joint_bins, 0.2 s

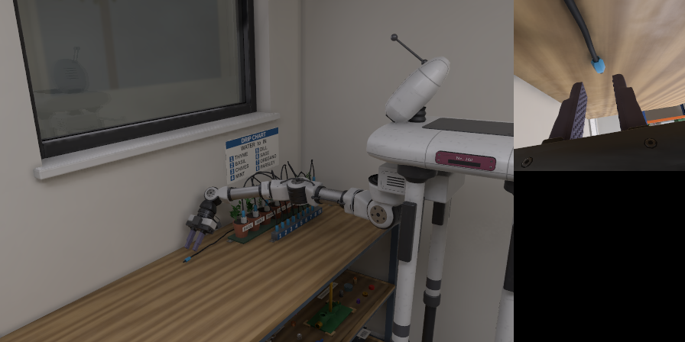R joints 10 89 -103 39 145 -69 98, 915 261 908, -8 70 -71, -99 -13 -1, 29. Torso joints 647. Base. Camera -246 1280 1660, 60 -75 -28, -78 -62 -3

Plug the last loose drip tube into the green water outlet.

124 116 146 125 106 129 132 66 129 128 128 128
